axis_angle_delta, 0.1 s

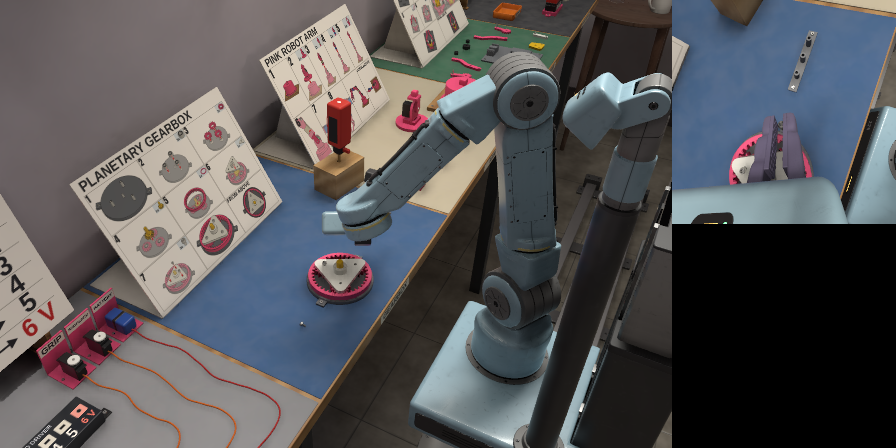R 390 25 82, 34 -61 -72, -87 -50 1, 7. Base. Camera -79 922 900, 40 -67 -62, -87 -50 -1

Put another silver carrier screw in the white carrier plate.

position: -0.4 2.7 0.0; rotation: -0.80 -0.43 -0.42 8.3; gripper: 0.0
base: 0.0 0.0 0.0
